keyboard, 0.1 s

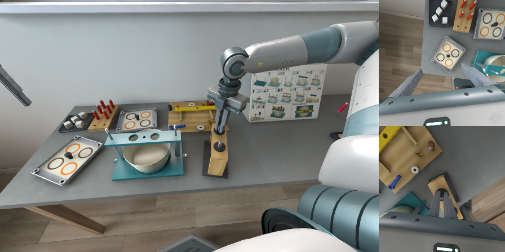R 126 404 404, 0 100 0, 73 0 -68, 11. L -592 256 351, 0 100 0, 93 0 38, 128. Base. Head -22 44. Camera 568, 0 70 72, 100 0 0

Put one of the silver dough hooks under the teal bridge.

R> r19 x11
